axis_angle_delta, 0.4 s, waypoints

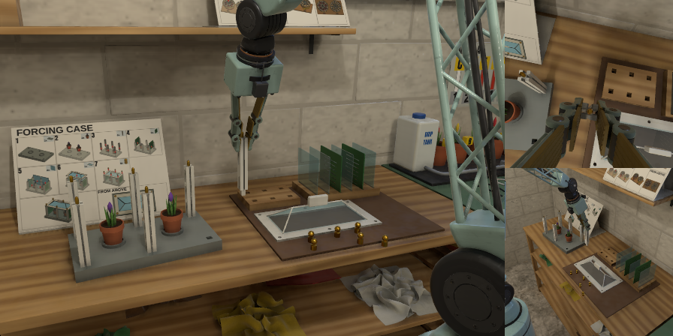R 652 -308 250, 28 -23 -93, -60 -80 2, 21. Camera 74 658 550, 47 -83 -32, -87 -49 1

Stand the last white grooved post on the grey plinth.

position: 0.3 14.0 -2.4; rotation: 0.55 0.08 0.83 2.8; gripper: 0.0
